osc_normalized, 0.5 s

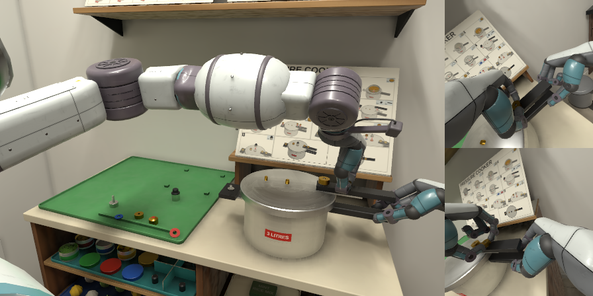R 827 -322 109, -21 80 -57, 97 25 0, 11, tips 23 36 153, 23 79 154, 9 55 78. L 807 -240 156, 5 2 -100, -100 -2 -5, 6, tips 28 -40 132, 28 -77 135, 9 -55 78. Base. Camera 137 -352 455, 79 52 -32, 56 -83 1

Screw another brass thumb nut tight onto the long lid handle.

[0.000, 0.000, 0.000, 0.000, 0.000, 0.000, 1.00, 0.000, 0.000, 0.000, 0.000, 0.000, 0.000, 0.000, 0.000, 0.000, 0.004, 0.003, -0.001, 0.004, -0.002, -0.065, 1.00, -0.004, -0.009, 0.002, 0.002, 0.020, -0.006, 0.000, 0.000, 0.000, 0.000, 0.000, 0.000]
